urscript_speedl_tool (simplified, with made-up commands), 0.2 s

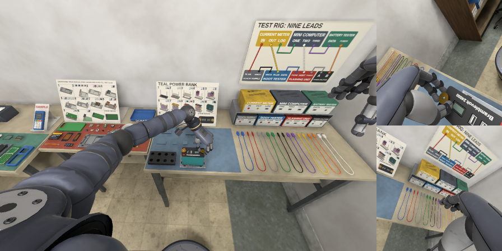R 316 181 223, 0 100 0, 34 0 94, 96, tips 15 -12 123, 21 106 124, 4 106 125, -13 107 122, -28 104 102. L 76 621 432, 0 100 1, -84 0 54, 14, tips 26 -32 123, 26 -66 126, 5 -56 123, -10 -43 56, -22 -42 51. Base. Camera 740, 0 71 70, 100 0 0

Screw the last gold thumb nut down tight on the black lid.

right: speedl(in_tool([0.000, 0.000, 0.000, 0.00, 0.00, 0.00]), a=5)
right: rq_move(0)
right: set_thumb([0.000, 0.000, 0.000])
right: set_index([0.000, 0.000, 0.000])
right: set_middle([0.000, 0.000, 0.000])
right: set_ring([0.000, 0.000, 0.000])
right: set_little([0.000, 0.000, 0.000])
left: speedl(in_tool([-0.003, 0.000, -0.002, 0.02, 0.01, 0.00]), a=5)
left: rq_move(193)
left: set_thumb([-0.024, 0.023, -0.001])
left: set_index([-0.005, -0.015, -0.004])
left: set_middle([0.005, -0.036, 0.004])
left: set_ring([0.001, 0.011, 0.015])
left: set_little([-0.002, 0.000, 0.011])
set_base([0.000, 0.000, 0.00])
